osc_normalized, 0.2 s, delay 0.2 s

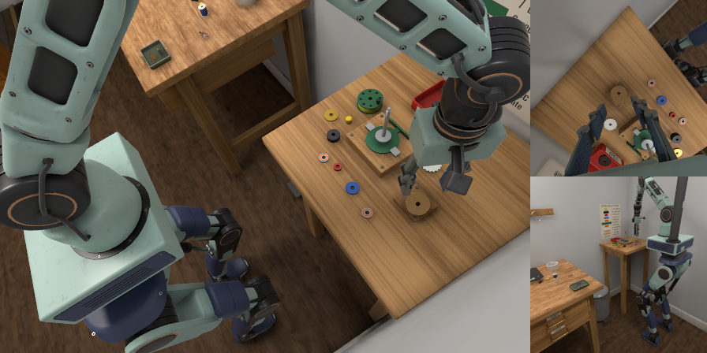R 526 -222 912, 0 0 -100, -89 46 0, 56. Base. Camera 246 -355 1479, 8 48 -87, 85 -49 -19

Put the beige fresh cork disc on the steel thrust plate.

[-0.001, 0.000, -0.056, 0.003, 0.002, -0.079, 0.19, 0.000, 0.000, 0.000]
